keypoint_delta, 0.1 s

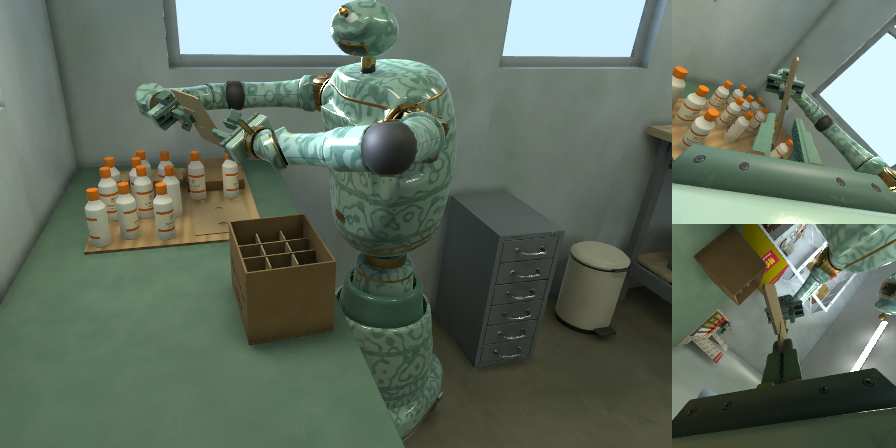R -341 310 1240, 70 1 -71, 62 -50 60, 2. L -247 314 1149, -70 1 71, 61 -50 61, 25. Base. Camera 617, 2 43 90, 100 -4 0

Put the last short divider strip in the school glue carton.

R500500500502498503497502498 L487499508503497502502497502 B500500500
